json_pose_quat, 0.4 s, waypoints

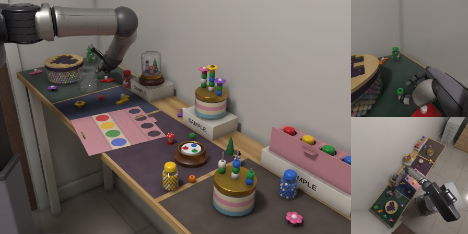R 544 -234 30, 23 68 -69, 95 -32 0, 14, tips 12 21 104, 13 57 105, 5 37 62, -8 34 55. Base. Camera -943 -602 609, 88 2 -47, 3 -100 1
{"arm": {"position": [0.544, -0.234, 0.030], "rotation": [0.229, -0.748, -0.536, -0.317], "gripper": 0.014, "thumb": [0.012, 0.021, 0.104], "index": [0.013, 0.057, 0.105], "middle": [0.005, 0.037, 0.062], "ring": [-0.008, 0.034, 0.055]}, "base": [0.000, 0.000, 0.000]}

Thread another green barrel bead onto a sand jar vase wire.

{"arm": {"position": [0.548, -0.221, 0.016], "rotation": [0.228, -0.749, -0.536, -0.316], "thumb": [0.013, 0.022, 0.104], "middle": [0.006, 0.037, 0.062]}}
